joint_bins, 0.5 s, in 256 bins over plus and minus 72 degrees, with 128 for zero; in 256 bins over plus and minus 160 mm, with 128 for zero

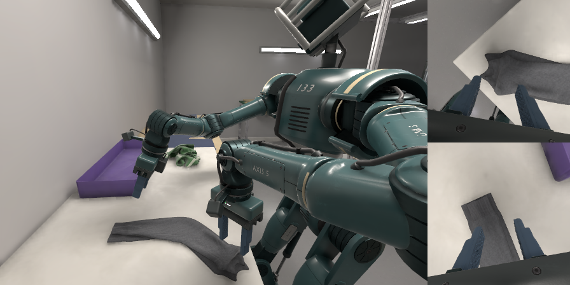R joints 67 0 -64 72 39 -96 65, 569 27 965, 36 -4 -93, -13 -99 0, 45. L joints 84 59 -100 131 77 -81 111, 327 208 921, 0 1 -100, 61 -79 -1, 52. Torso joints 431. Base. Camera 422 587 1276, -11 -95 -30, -99 11 1

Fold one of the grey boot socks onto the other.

125 138 141 137 132 109 150 98 129 128 129 128 129 127 128 121 128 128 128 128
